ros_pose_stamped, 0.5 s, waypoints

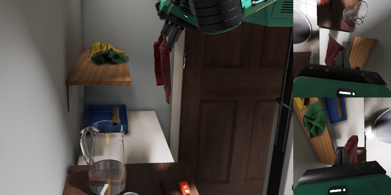R 445 -107 467, 42 0 -91, -91 1 -42, 3. L 443 73 467, 42 0 -91, 91 1 42, 2. Base. Camera 639 1175 618, -10 -95 -30, -99 10 2
right_pose: {position: {x: 0.4446, y: -0.1065, z: 0.4667}, orientation: {x: -0.689, y: 0.693, z: -0.152, w: 0.150}}
right_gripper: {position: 0.0027}
left_pose: {position: {x: 0.4433, y: 0.0730, z: 0.4675}, orientation: {x: 0.687, y: 0.693, z: 0.153, w: 0.154}}
left_gripper: {position: 0.0022}
base: {forward: 0.0000, left: 0.0000, turn_left: 0.000}

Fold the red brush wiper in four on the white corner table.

right_gripper: {position: 0.0037}
left_pose: {position: {x: 0.4433, y: 0.0729, z: 0.4675}, orientation: {x: 0.687, y: 0.693, z: 0.153, w: 0.155}}
left_gripper: {position: 0.0027}
base: {forward: 0.0000, left: -0.0001, turn_left: 0.000}
